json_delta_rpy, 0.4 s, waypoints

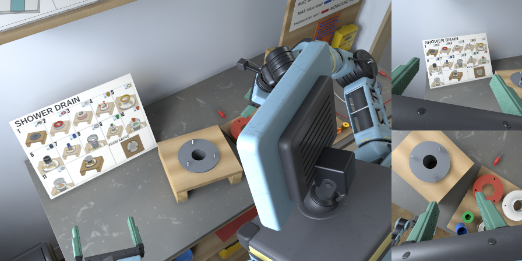R 474 -167 1154, 38 8 -92, 54 -83 15, 58. L 414 373 1180, 93 -36 -7, -36 -88 -29, 110. Base. Camera 18 448 1910, 49 -43 -76, -67 -74 -1

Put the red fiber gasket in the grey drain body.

{"right": {"position": {"x": 55.8, "y": -68.2, "z": -115.6}, "rotation": {"roll": 8.8, "pitch": 2.3, "yaw": -8.6}}, "left": {"position": {"x": 0.0, "y": -0.3, "z": 0.3}}, "base": {"forward": 0.0, "left": -0.1, "turn_left": 0.0}}
